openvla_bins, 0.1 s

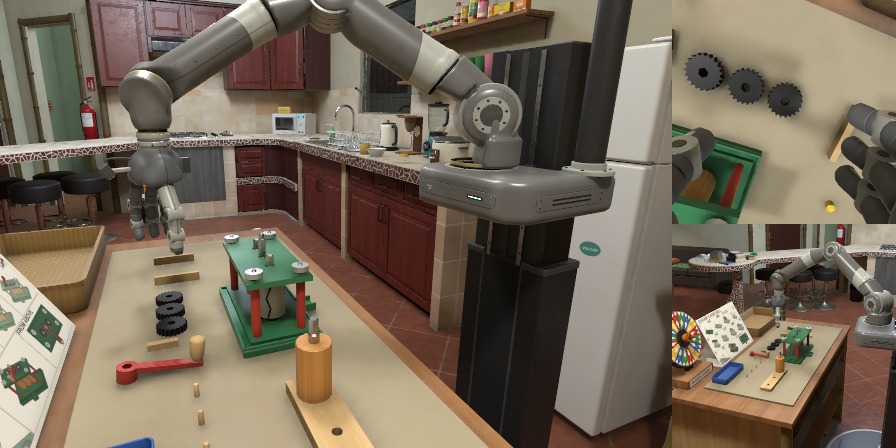R -350 21 862, -1 96 27, -64 -21 74, 108, tips 0 -71 176, 30 61 178, 0 60 178, -30 59 178. Base. Camera 412, 0 -96 -26

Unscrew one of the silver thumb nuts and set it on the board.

132 122 128 127 168 138 152 128 130 128 128 125 128 128 125 128 128 125 128 128 128 128
